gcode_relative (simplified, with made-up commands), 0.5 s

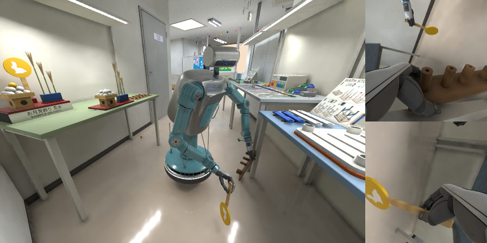R 461 -209 313, 59 -59 -54, 65 75 -11, 2, tips 15 37 124, 21 54 126, 4 54 125. L 496 314 281, 46 10 -88, -28 96 -4, 69, tips 16 -5 124, 21 -93 125, 4 -85 125. Base. Camera 614 -874 1036, -57 73 -37, 79 61 -1

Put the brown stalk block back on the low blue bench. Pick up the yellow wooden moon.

T1 G91 G1 X0.0 Y0.0 Z0.0 A0.0 B0.0 C0.0 S0.0
T2 G91 G1 X0.0 Y0.0 Z-1.2 A0.0 B0.0 C0.0 S75.6
T2 M100 (thumb) -2.1 30.0 2.5
T2 M100 (index) 0.8 -26.2 0.9
T2 M100 (middle) -0.5 -6.1 0.4
